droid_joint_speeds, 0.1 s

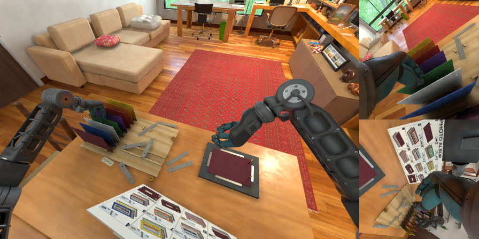R joints 77 24 -58 79 -63 94 43, 535 2 288, 24 71 -66, -96 10 -25, 22, tips 15 28 124, 23 65 125, 6 65 125, -10 40 66. L joints 15 62 6 85 63 -75 -7, 534 591 134, -7 -1 -100, -100 -1 7, 0, tips 15 -39 124, 24 -51 125, 6 -52 125, -10 -41 64. Torso joints 306. Base. Camera 233 28 669, 62 24 -75, 36 -93 0

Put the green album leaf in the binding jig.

[-0.03, 0.00, -0.01, 0.11, -0.05, -0.11, 0.06, 0.78, 0.000, 0.000, 0.000, 0.000, 0.000, 0.000, 0.000, 0.000, 0.000, 0.000, 0.000, 0.000, 0.01, 0.01, 0.01, 0.01, 0.01, -0.02, 0.01, 1.00, 0.000, 0.000, 0.000, -0.003, 0.014, -0.004, 0.000, 0.000, 0.000, 0.000, -0.001, -0.014, 0.000, 0.000, 0.000, 0.00]
